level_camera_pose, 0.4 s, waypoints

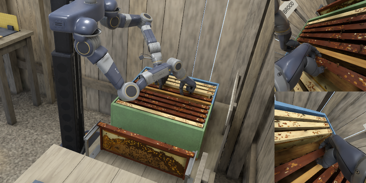R 336 806 1320, -1 100 -1, 95 1 31, 19, tips 10 23 123, 17 69 125, 6 45 64, -10 42 56, -22 42 51. L 174 806 1387, -2 100 -4, -45 3 89, 19, tips 10 -24 123, 16 -71 125, 6 -44 64, -10 -41 57, -22 -41 52. Base. Camera 983, 3 52 85, 100 -6 0
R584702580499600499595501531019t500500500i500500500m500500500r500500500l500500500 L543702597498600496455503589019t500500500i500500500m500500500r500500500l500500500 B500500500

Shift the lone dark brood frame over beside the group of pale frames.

R584684580500600499596500529004t516527492i501476492m500500499r500501499 L543684597498600496454503589004t514479494i502522493m500499499r500499499l500499499
